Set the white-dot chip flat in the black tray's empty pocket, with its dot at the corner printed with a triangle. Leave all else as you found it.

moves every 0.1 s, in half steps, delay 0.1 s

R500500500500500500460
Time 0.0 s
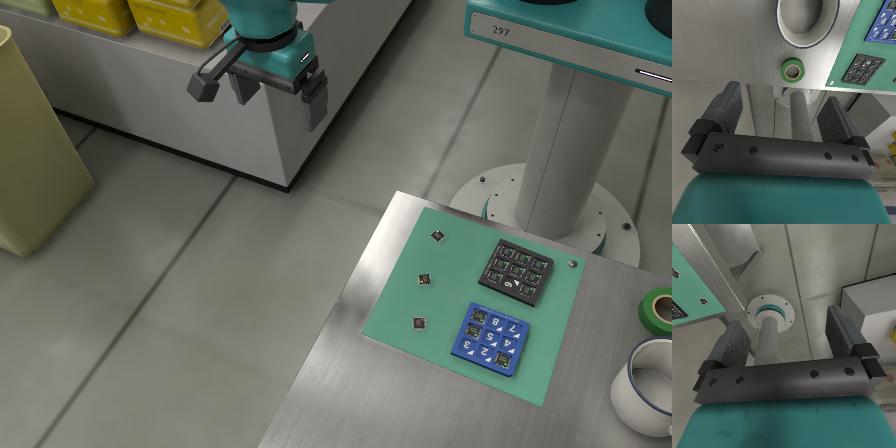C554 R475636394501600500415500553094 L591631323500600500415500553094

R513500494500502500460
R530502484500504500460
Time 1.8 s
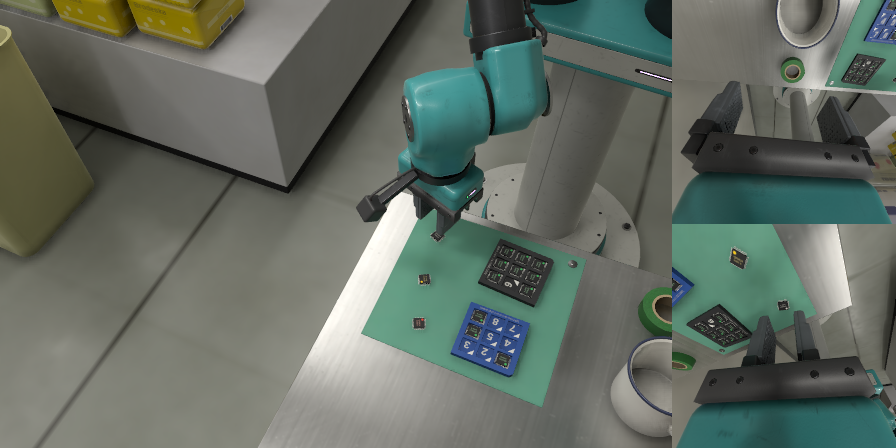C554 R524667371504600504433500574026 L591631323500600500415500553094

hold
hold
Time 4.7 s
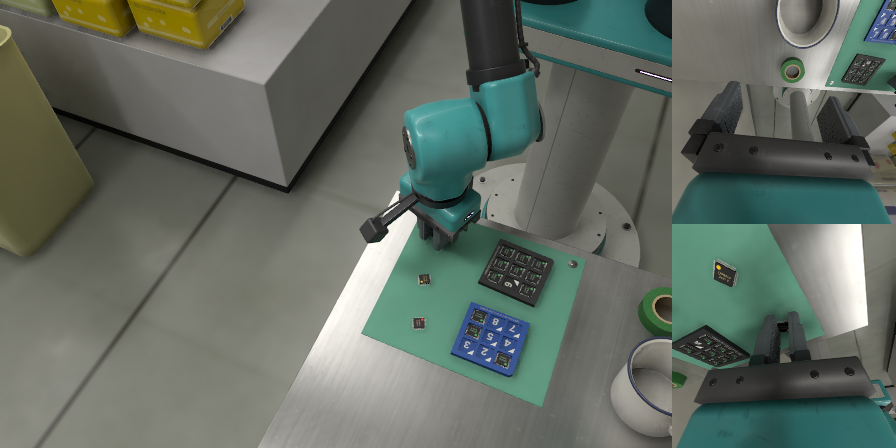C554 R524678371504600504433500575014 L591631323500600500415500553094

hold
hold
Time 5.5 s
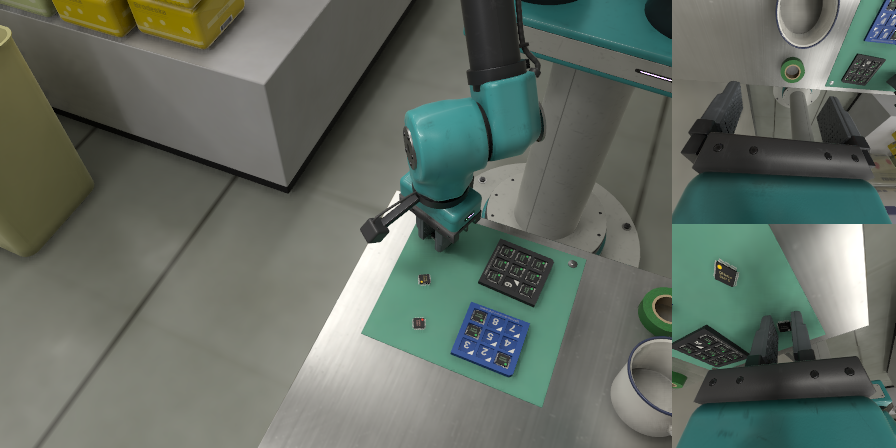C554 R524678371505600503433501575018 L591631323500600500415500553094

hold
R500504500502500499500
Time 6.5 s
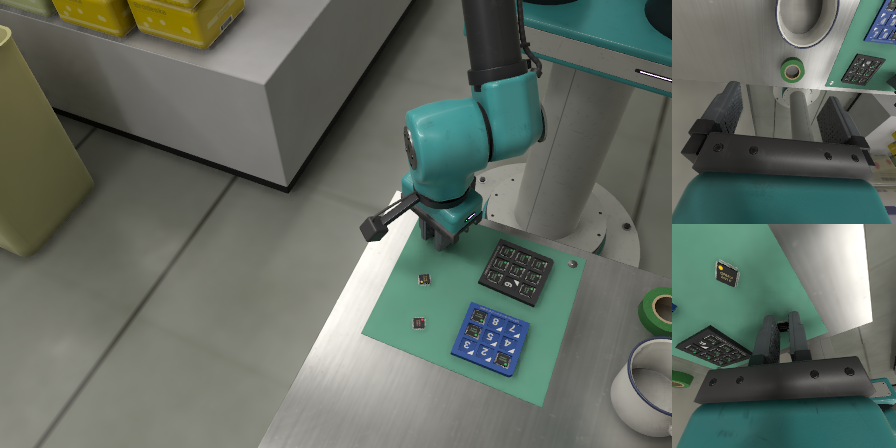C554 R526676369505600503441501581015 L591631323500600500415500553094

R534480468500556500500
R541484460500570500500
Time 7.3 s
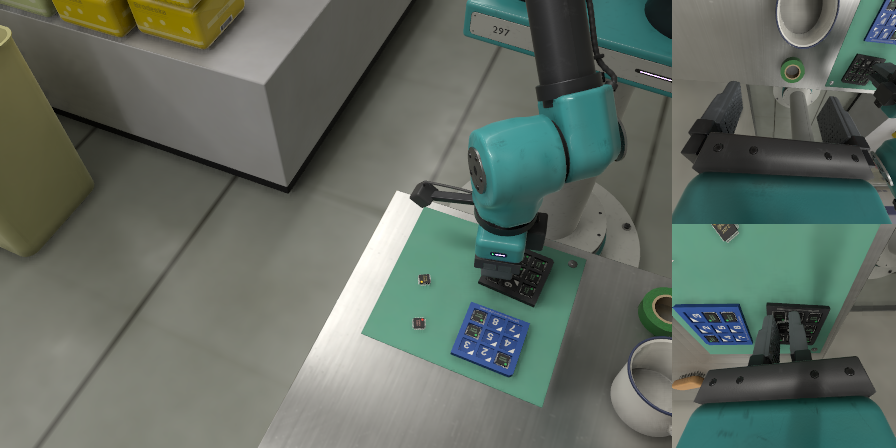C554 R544672352506600498542500591015 L591631323500600500415500553094

R517502484500528500500
R508504492500516500500
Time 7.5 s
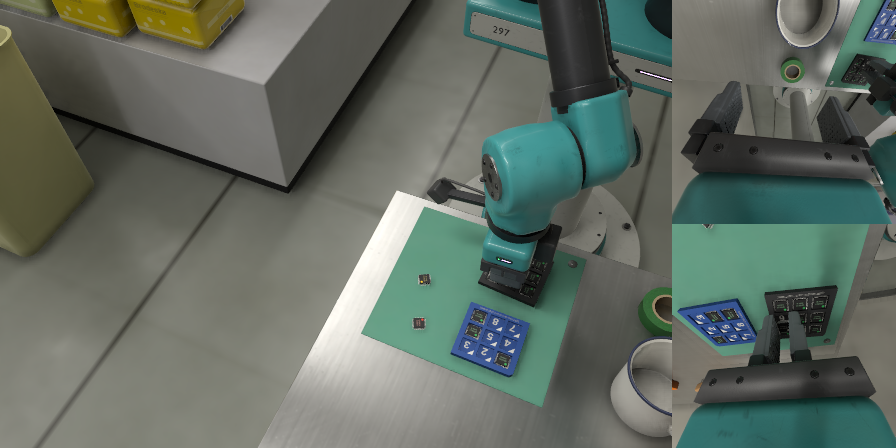C554 R545672351506600497548500588015 L591631323500600500415500553094

R503506497500506500500
R501508497500502500500
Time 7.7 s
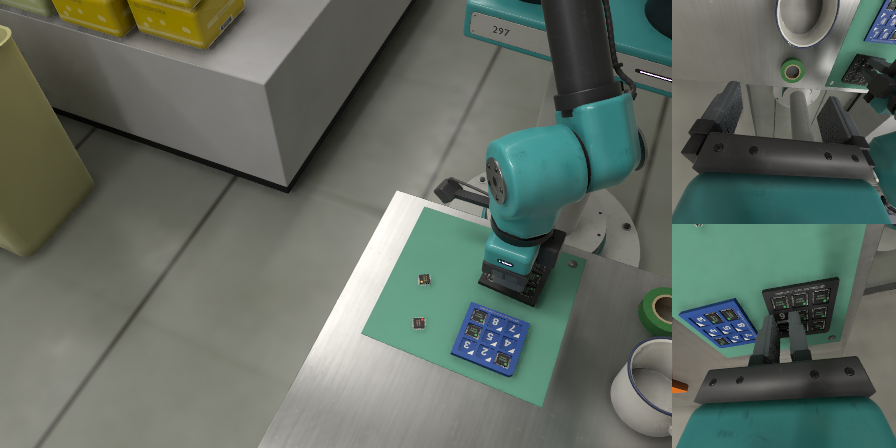C554 R545673350505600497551500586015 L591631323500600500415500553094

R499508498
R500506500
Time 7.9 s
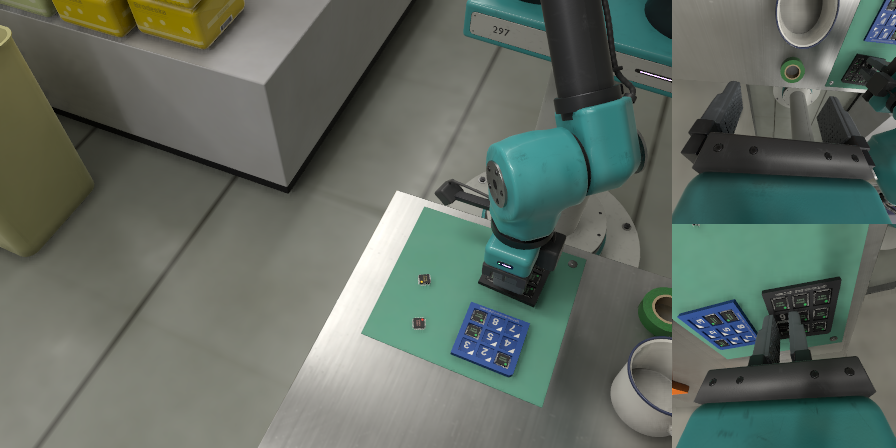C554 R545674350505600497551500586015 L591631323500600500415500553094

R500506500
hold
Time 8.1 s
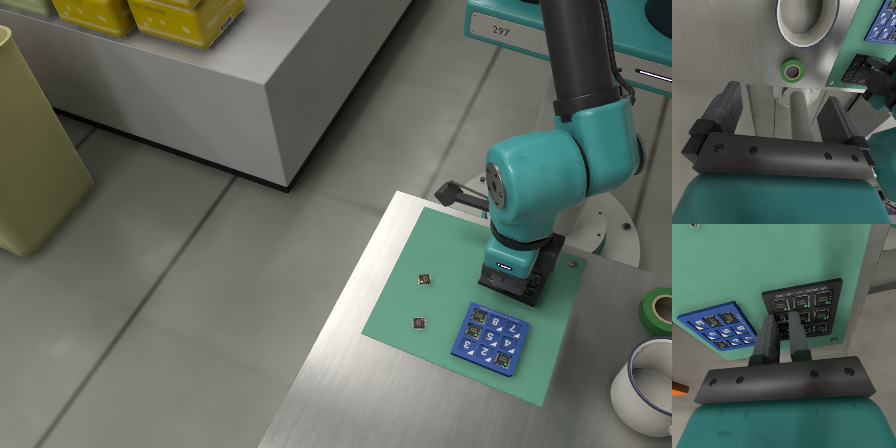C554 R546674350505600497551500586015 L591631323500600500415500553094

hold
hold
R502502504
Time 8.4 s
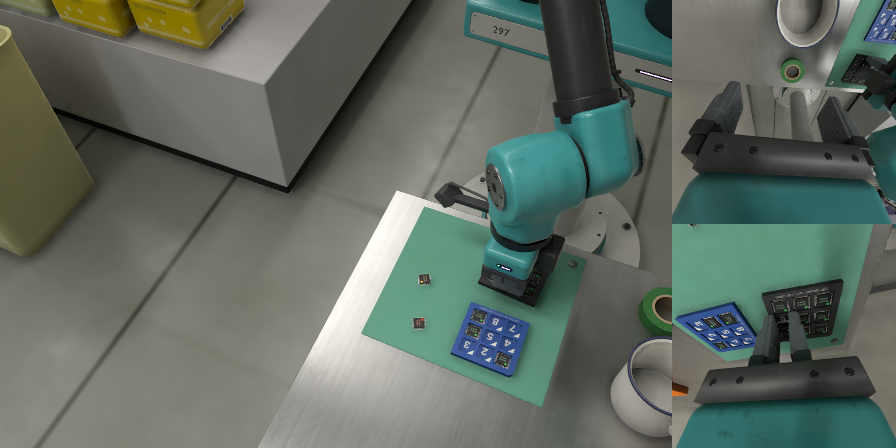C554 R546675350505600497551500586015 L591631323500600500415500553094

R501504506
R501504502
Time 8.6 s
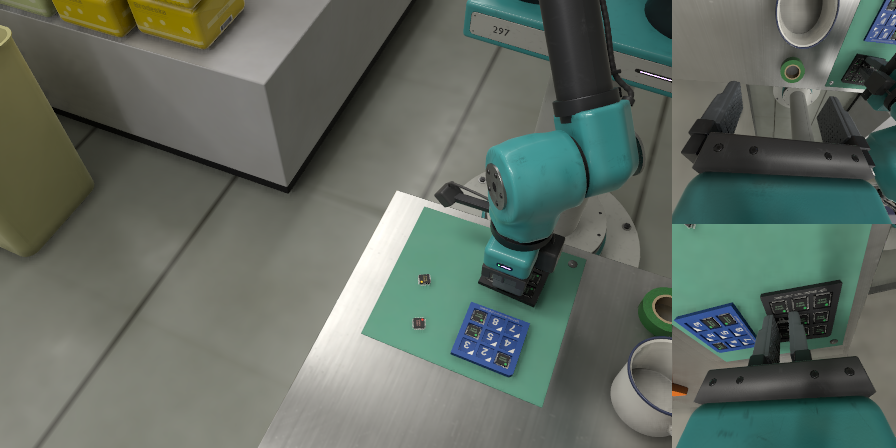C554 R546675351505600497551500586015 L591631323500600500415500553094

R499504498
R499504498
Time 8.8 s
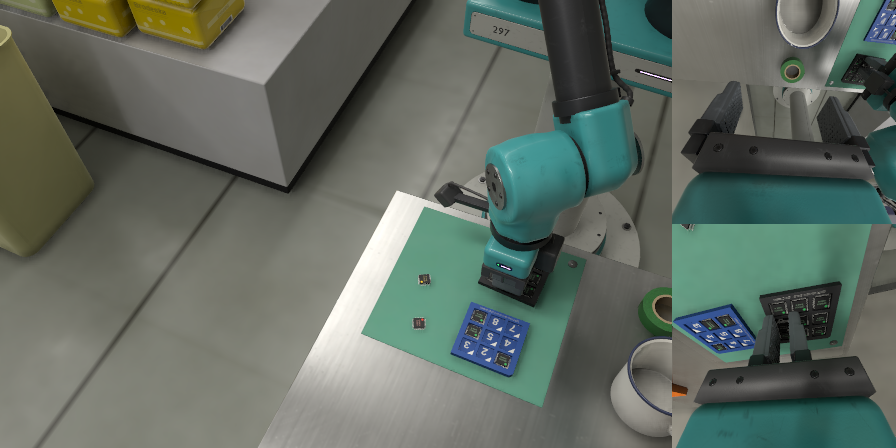C554 R546675350505600497551500586015 L591631323500600500415500553094

R499504498
hold
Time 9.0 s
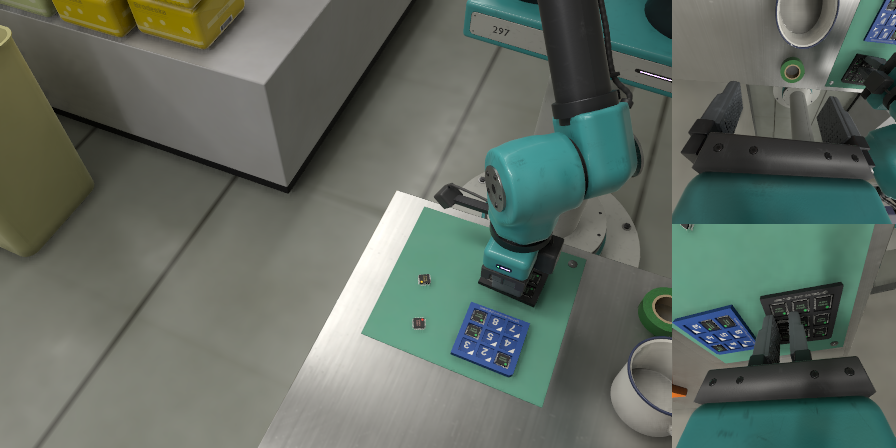C554 R546676350505600497551500586015 L591631323500600500415500553094

R500502500
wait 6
R500500500500500500508
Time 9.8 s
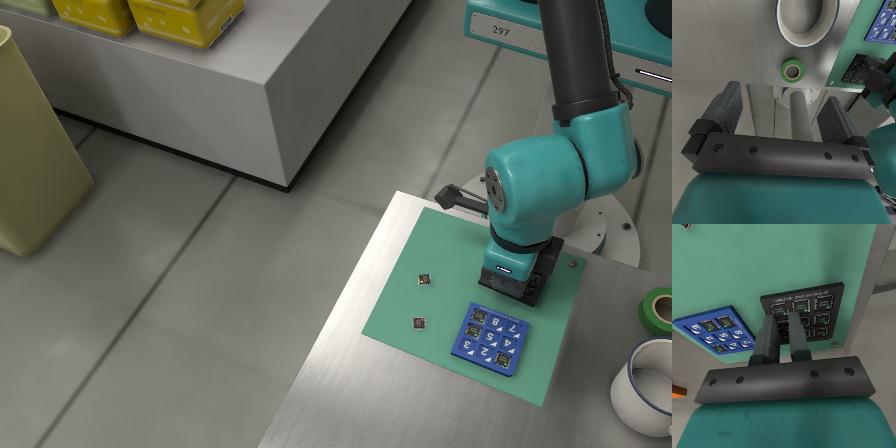C554 R546676350505600497551500586015 L591631323500600500415500553094

R500498500
R500498500
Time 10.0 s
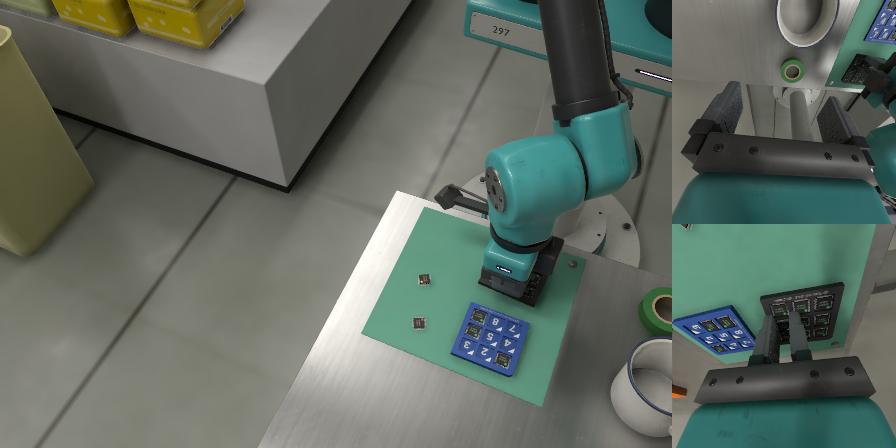C554 R546676350505600497551499586023 L591631323500600500415500553094

R500498500
hold
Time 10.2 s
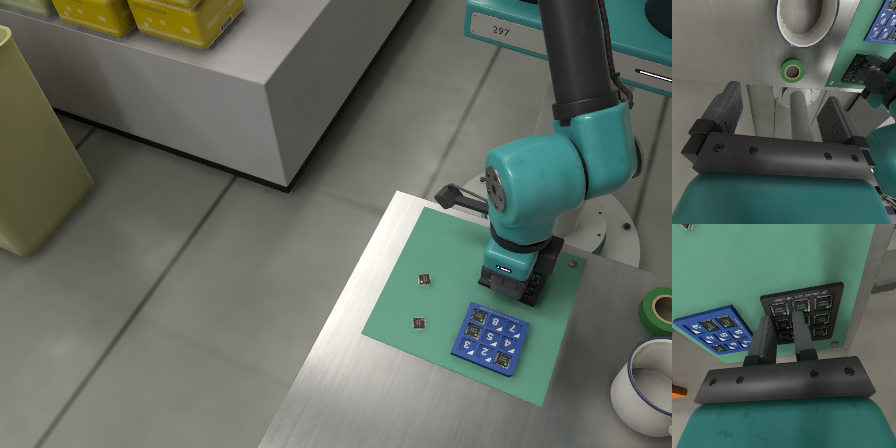C554 R546676350505600497551500586023 L591631323500600500415500553094

hold
R500486500500500500540
R500470500500500500540
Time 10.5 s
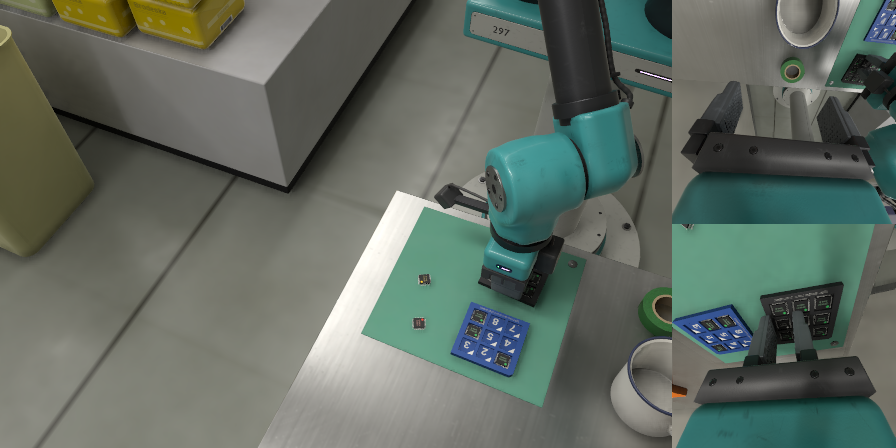C554 R546675350505600497551499586023 L591631323500600500415500553094

R500452500500500500540
R500440500500500500540
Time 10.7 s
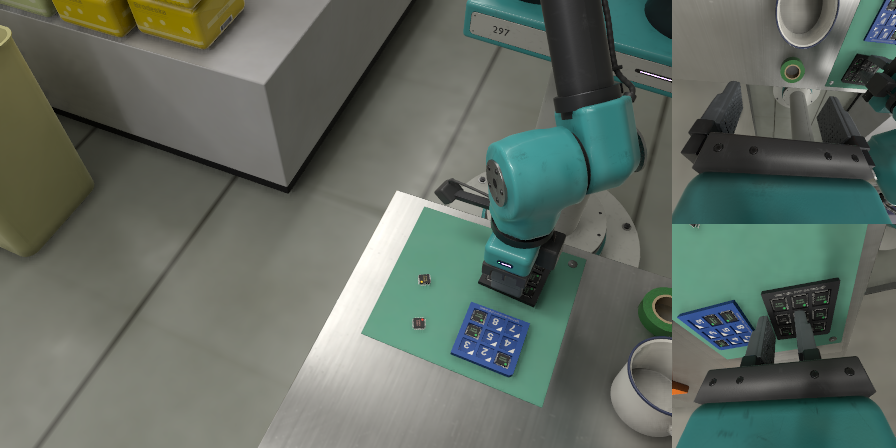C554 R546671350505600497551500586036 L591631323500600500415500553094

R500436500500500500540
R500446500500500500540
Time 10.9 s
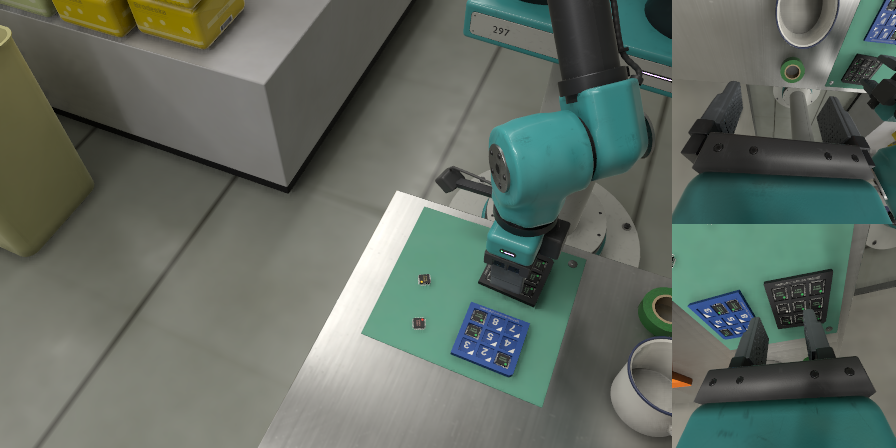C554 R546664350505600497551500586054 L591631323500600500415500553094

R500462500500500500535
R500478500
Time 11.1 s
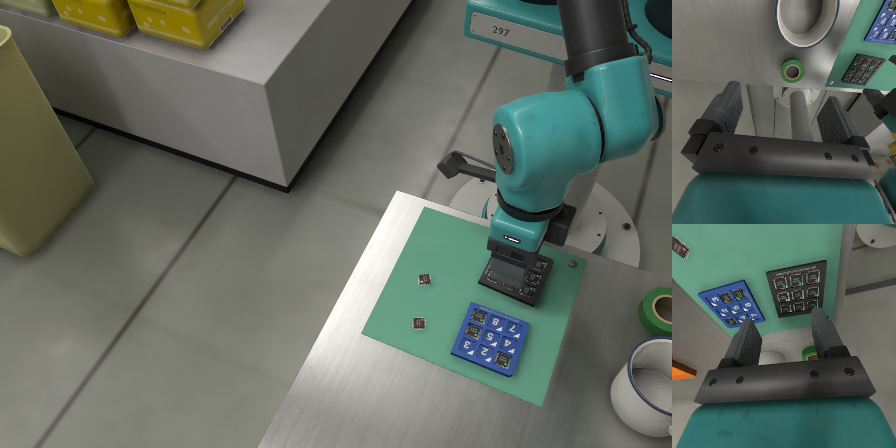C554 R546659350505600497551500586072 L591631323500600500415500553094

R500490500
hold
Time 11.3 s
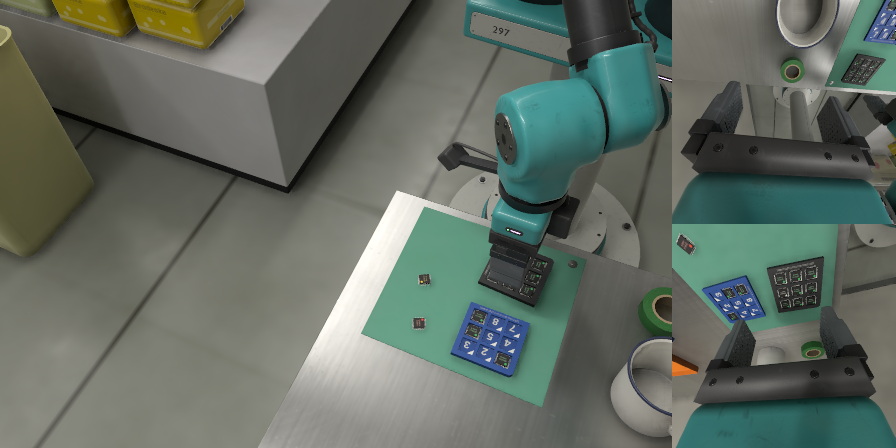C554 R546657350505600497551500586090 L591631323500600500415500553094

hold
hold
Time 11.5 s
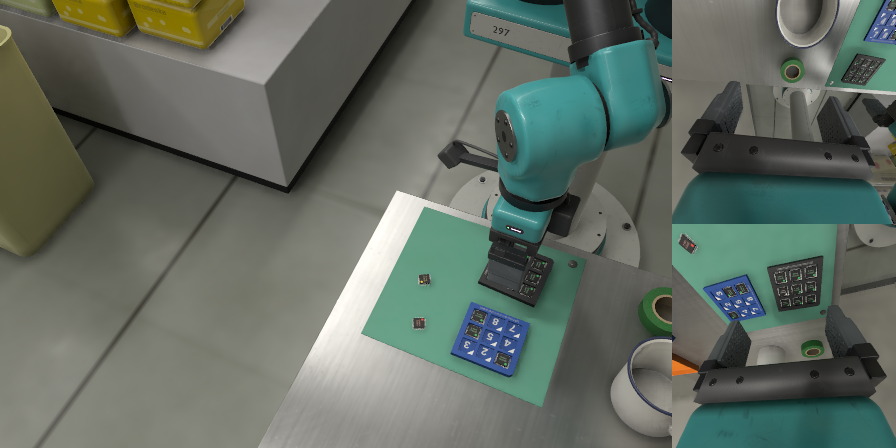C554 R546657350505600497551500586094 L591631323500600500415500553094

hold
hold
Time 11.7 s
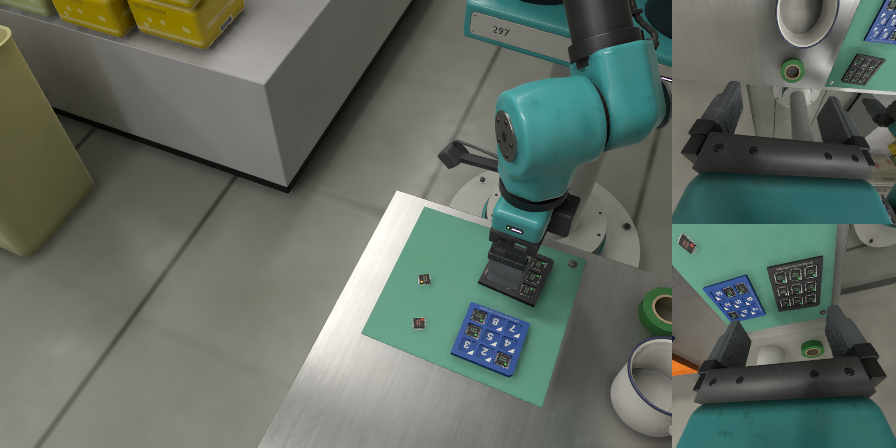C554 R546657350505600497551500586094 L591631323500600500415500553094

hold
hold
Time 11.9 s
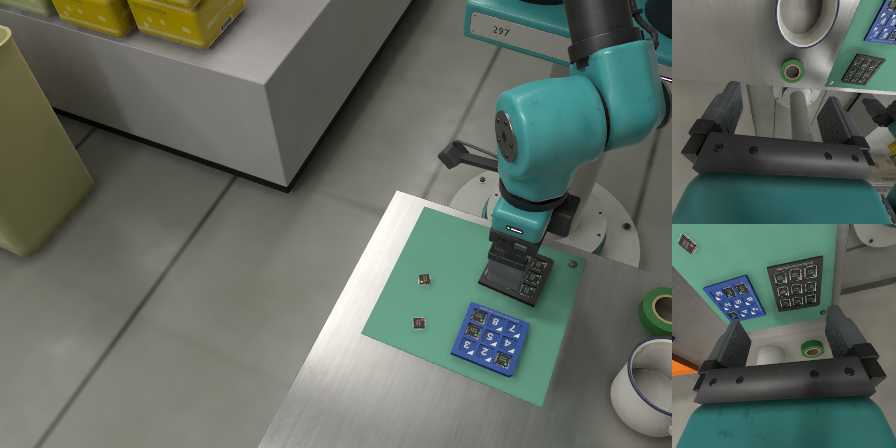C554 R546657350505600497551500586094 L591631323500600500415500553094

hold
hold
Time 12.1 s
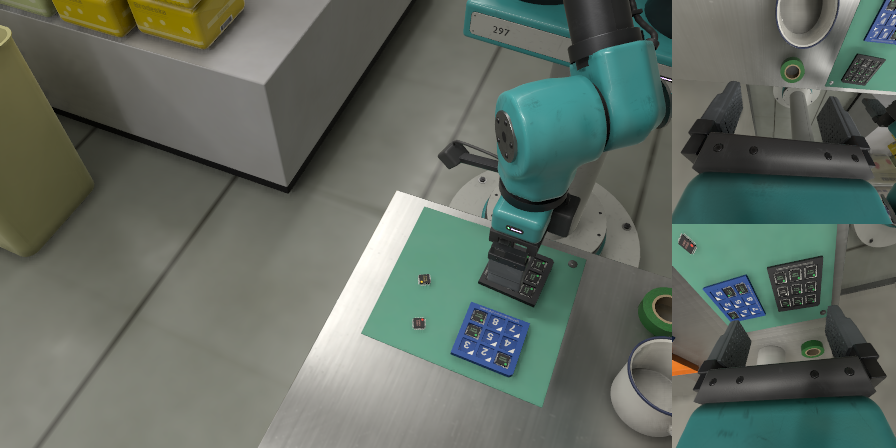C554 R546657350505600497551500586094 L591631323500600500415500553094

done
